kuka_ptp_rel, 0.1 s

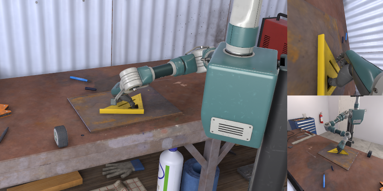R joints 45 60 -65 110 -161 96 -123, 493 -357 23, -20 -50 -84, 93 -36 -1, 40, tips 13 10 124, 14 84 125, 6 45 62, -10 43 56, -22 42 51. Torso joints 767. Camera 2 929 737, 28 -86 -44, -94 -33 6

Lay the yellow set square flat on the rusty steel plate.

GRIP(38.1)
SET_thumb({thumb_x -2.3, thumb_y -23.0, thumb_z 2.8})
SET_index({index_x -3.3, index_y 23.3, index_z 3.0})
